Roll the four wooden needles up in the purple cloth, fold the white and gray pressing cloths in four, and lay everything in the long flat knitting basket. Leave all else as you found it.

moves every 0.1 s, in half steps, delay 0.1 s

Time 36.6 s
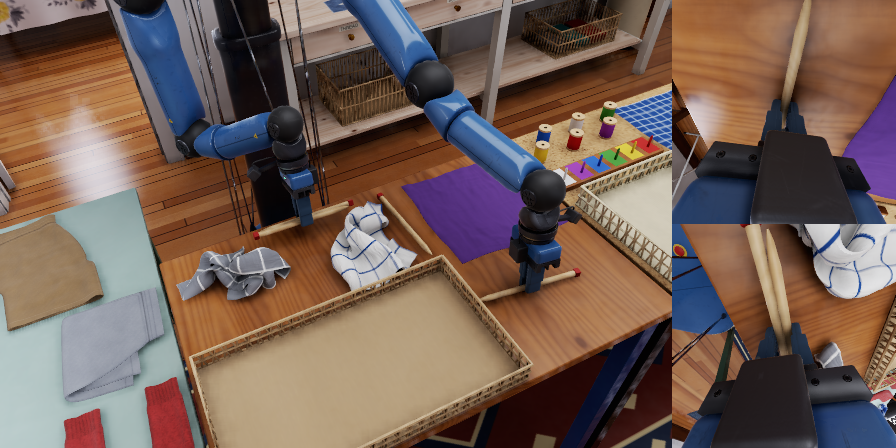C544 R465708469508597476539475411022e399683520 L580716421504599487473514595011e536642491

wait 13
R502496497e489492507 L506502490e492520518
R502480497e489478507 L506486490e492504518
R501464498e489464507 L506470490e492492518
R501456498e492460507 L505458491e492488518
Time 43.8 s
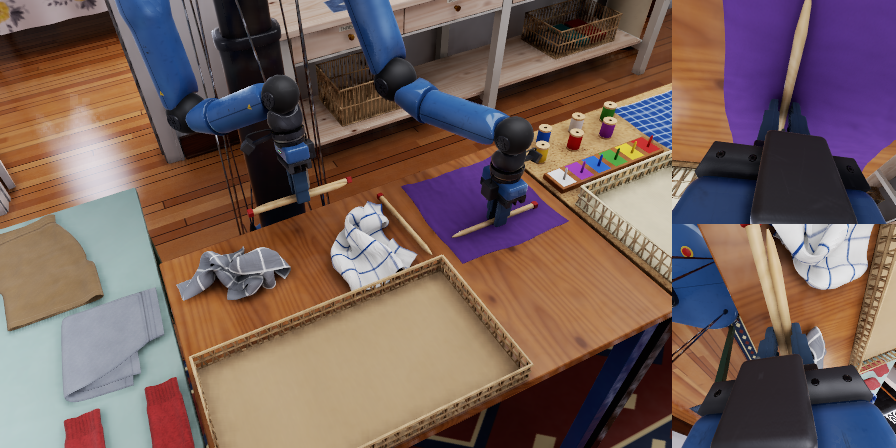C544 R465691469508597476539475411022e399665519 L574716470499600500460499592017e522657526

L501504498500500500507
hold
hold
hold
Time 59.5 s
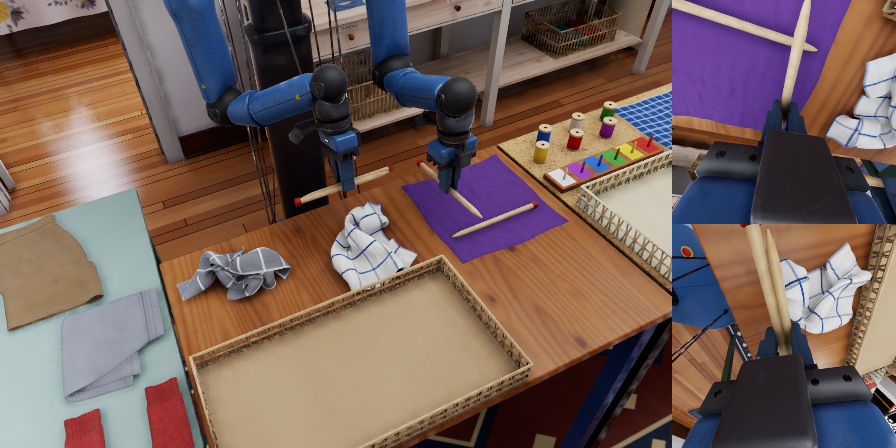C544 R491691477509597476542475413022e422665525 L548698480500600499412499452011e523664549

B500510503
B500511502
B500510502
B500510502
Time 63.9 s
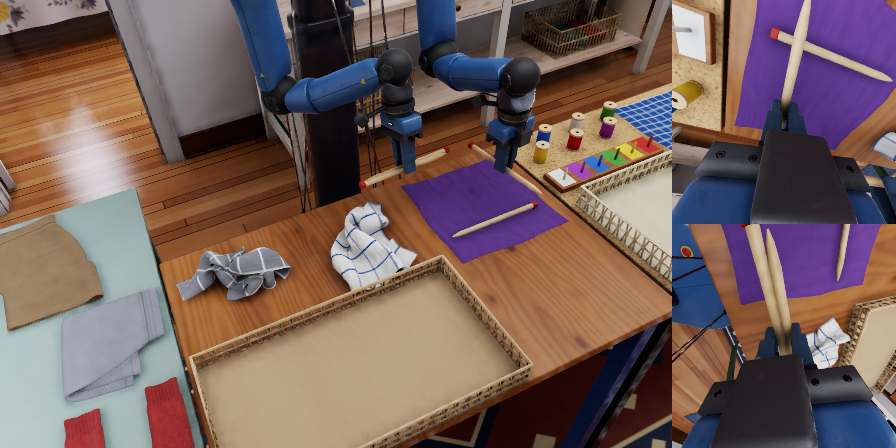C544 R525691490510597476546475415022e454665534 L582698495500600499415499447011e553664563

B500507502
B500508502
B501509502
B501510502
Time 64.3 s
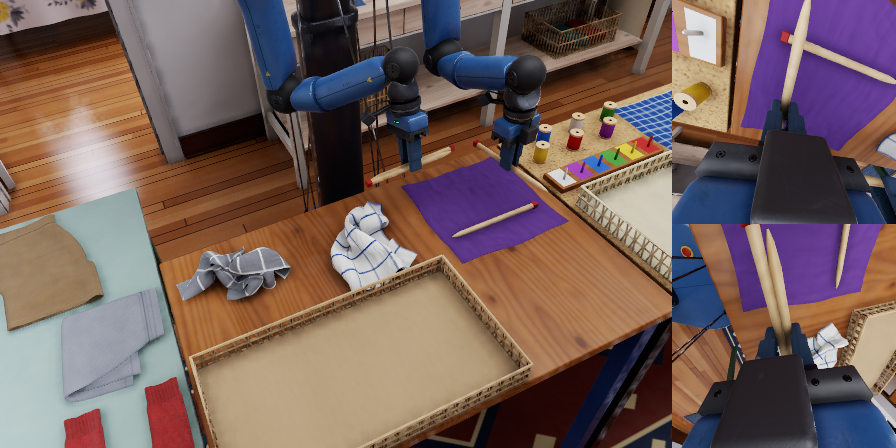C544 R528691491510597476547475415022e458665535 L585698497500600499415499447011e557664565

B500510502
B500510502
B500510502
B500510503
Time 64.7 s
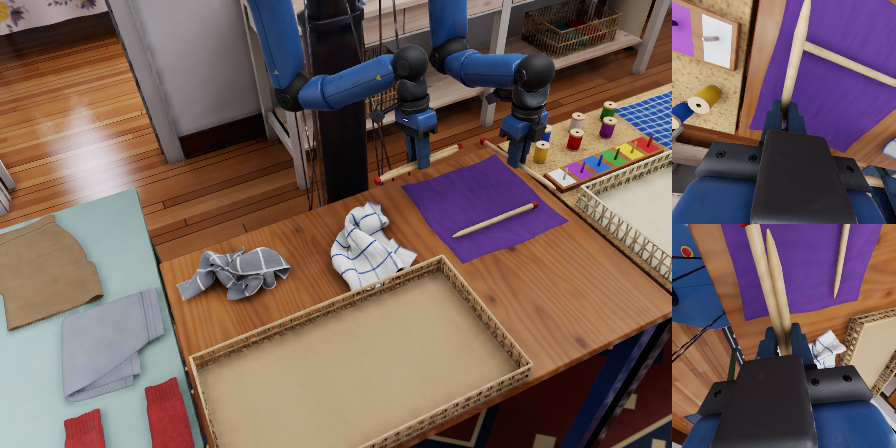C544 R533691493510597476547475416022e462665536 L590698499500600499416499446011e561664567

B500510503
B500509502
B500509501
B500508502
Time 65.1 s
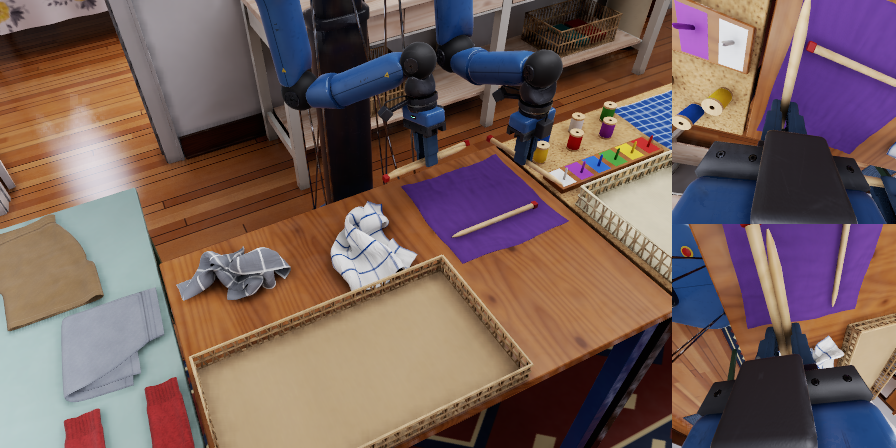C544 R538691495510597477548475416022e466665538 L595698501500600499416499446011e565664569

B500507502
B500505501
B500504501
B500503501
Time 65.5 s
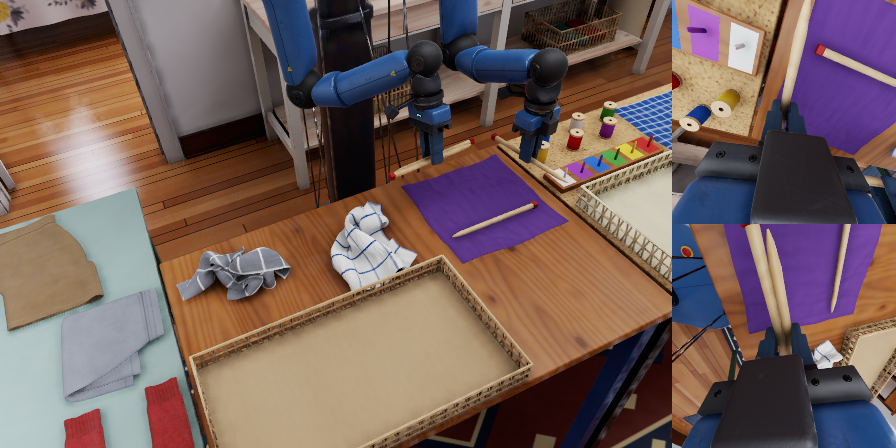C544 R541691496510597477548475416022e469665539 L597698503500600499416499445011e567664570

B500502501
hold
hold
hold
hold
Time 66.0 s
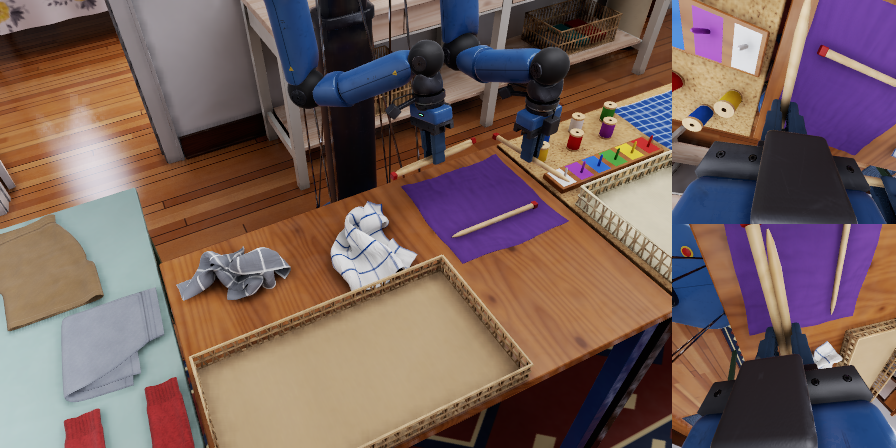C544 R541691496510597477548475416022e470665539 L598698503500600499416499445011e568664570

hold
hold
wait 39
R524520481506504502500
R546538465512508504500
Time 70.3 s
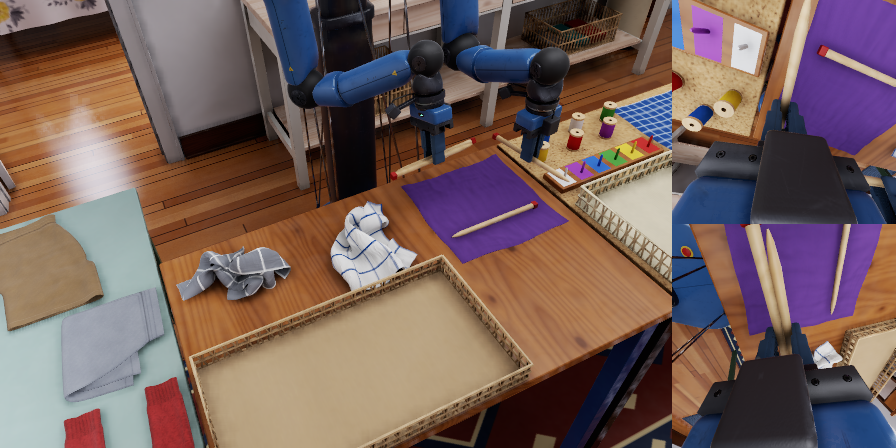C544 R542691496510597477548475416022e472665537 L598698503500600499416499445011e568664570

R554544460514510505500 L502504497
R553542462514510505500
R551538465514510505500
R548536469514508505500
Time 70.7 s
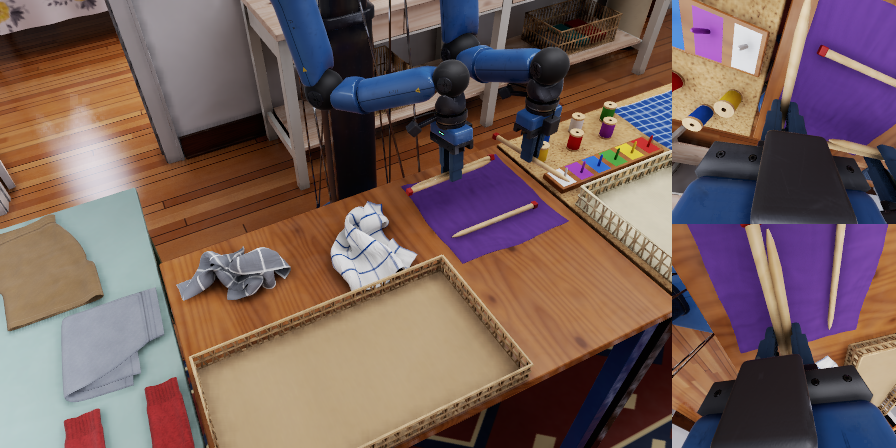C544 R553700488504599487542486410022e485662529 L598698503500600499416499445011e568664570

R547532470510504503500
R548530469509502502500
R549528467507500500500
R549528471507500500500
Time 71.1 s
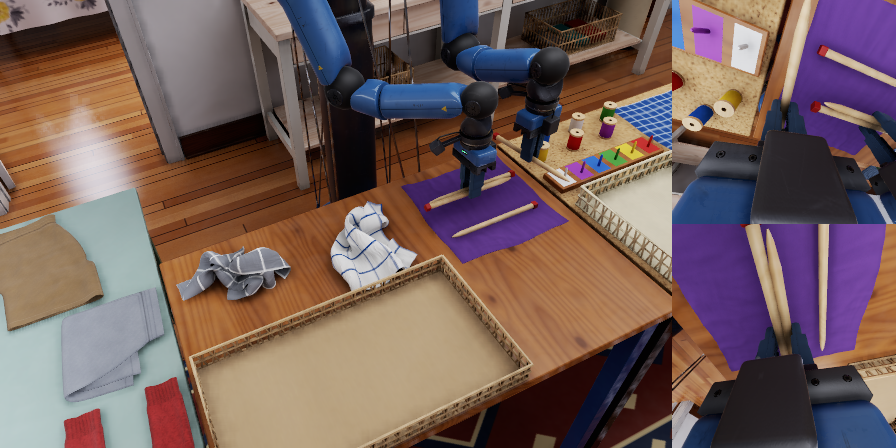C544 R563706481501600495540495408022e497656521 L598698503500600499416499445011e568664571

R538528479506500502500
R526526485506500502500
R517524490
R509524494
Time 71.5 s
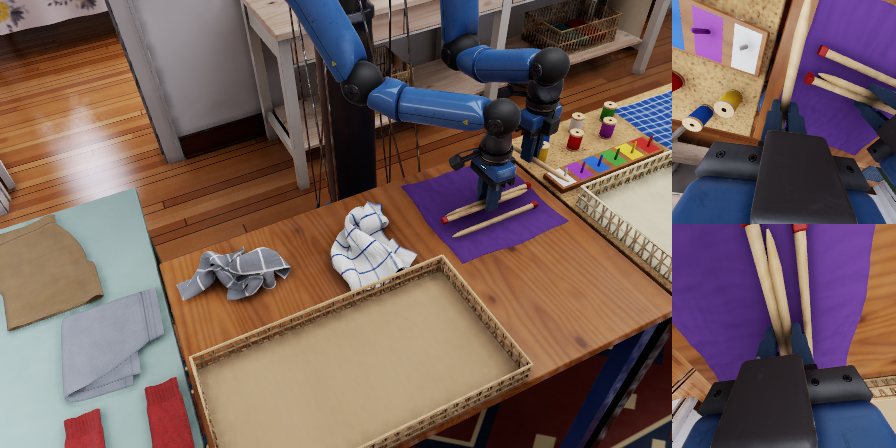C544 R571712477500600500540500408022e504652516 L598698503500600499416499445011e568664570

R505522496
R504522498
hold
R502508497
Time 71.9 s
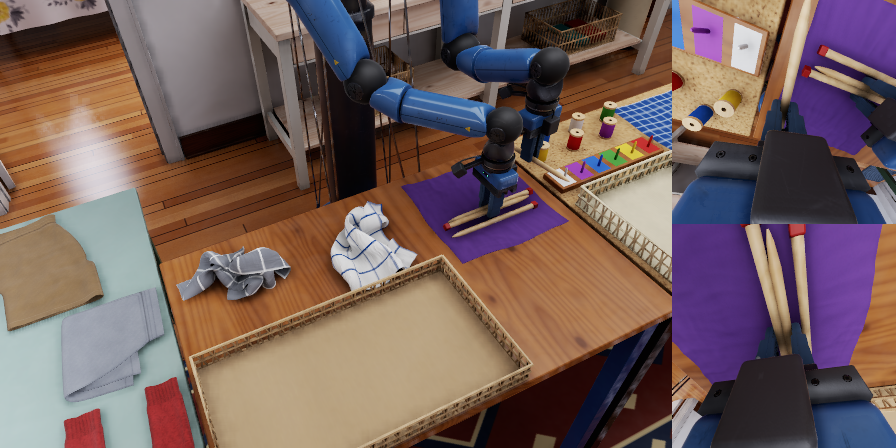C544 R571716477500600500540500408022e505651516 L598698503500600499416499445011e568664570

hold
hold
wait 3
R502504497500500500509
hold
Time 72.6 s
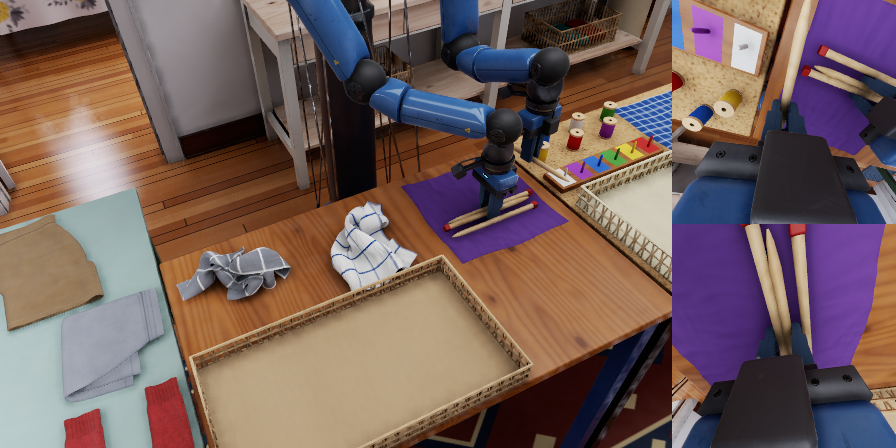C544 R571716477500600500540500408022e504651516 L598698503500600499416499445011e568664570

R502504497500500500510
hold
hold
hold
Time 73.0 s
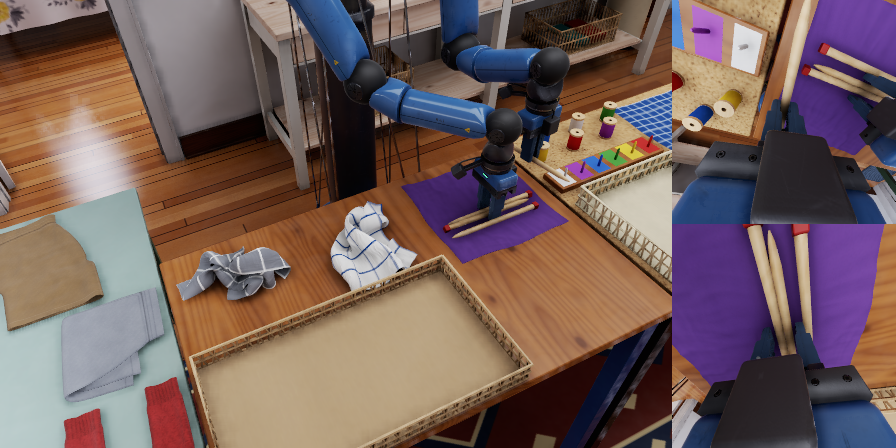C544 R571716477500600500540500408032e504651516 L598698503500600499416499445011e568664570

hold
R504504498502500501495
hold
R502506497
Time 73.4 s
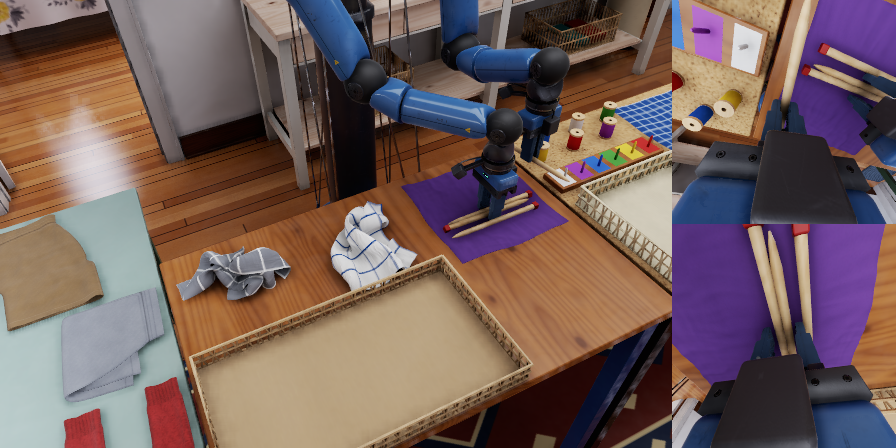C544 R571716477500600500540500408032e505651516 L598698503500600499416499445011e568664570

hold
hold
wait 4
R502484497
R502466497
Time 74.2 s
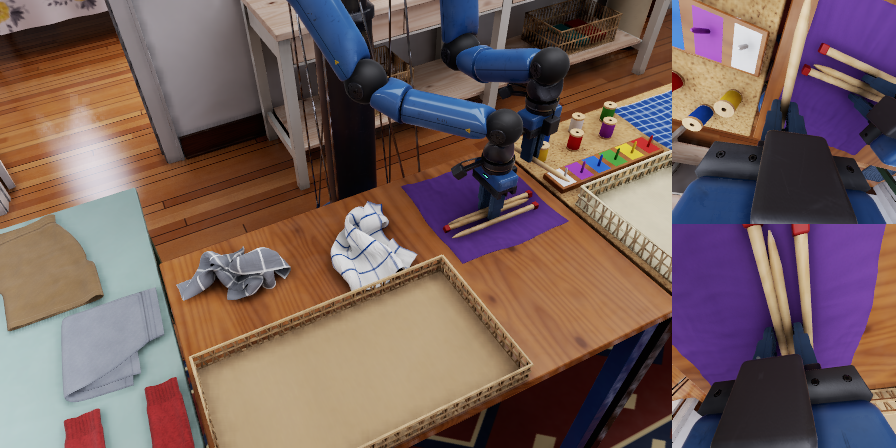C544 R571715477500600500540500408027e505651516 L598698503500600499416499445011e568664570

R502464497
R501468498500502500500
R498474499500512500500
R492482497500524500503
